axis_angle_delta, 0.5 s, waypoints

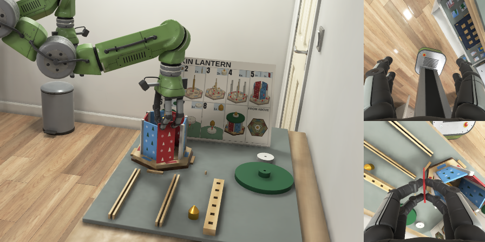R 496 -323 177, -1 0 -100, 2 100 0, 0, tips 18 -7 146, 18 7 146, -18 8 146, -18 -7 146. L 346 171 221, 0 0 -100, 20 -98 0, 126, tips 18 74 147, 18 -74 147, -18 -74 147, -18 74 147. Base. Camera -70 -1344 657, 48 79 -37, 87 -49 7

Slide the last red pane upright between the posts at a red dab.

right position: 3.3 2.0 -0.5; rotation: -0.02 -0.04 -1.00 8.0; thumb: 0.0 1.2 -0.6; index: 0.0 -2.0 -1.0; middle: 0.0 -1.8 -0.9; ring: 0.0 1.8 -1.0
left position: 0.0 0.0 0.0; rotation: -0.45 -0.31 -0.84 0.4
base: -0.1 0.0 0.0
